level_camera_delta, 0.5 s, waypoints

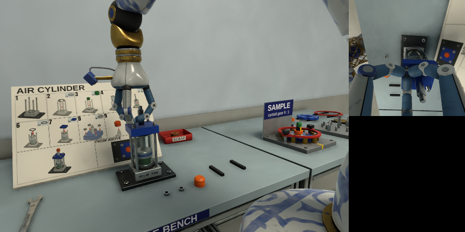R -107 111 481, -1 100 0, 2 0 100, 8, tips 0 -12 131, 10 6 131, -10 6 131. Base. Camera 1126, -1 20 98, 100 4 0

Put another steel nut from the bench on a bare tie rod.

R500509500500500500492t500504497i494497497m505497497 B500500500
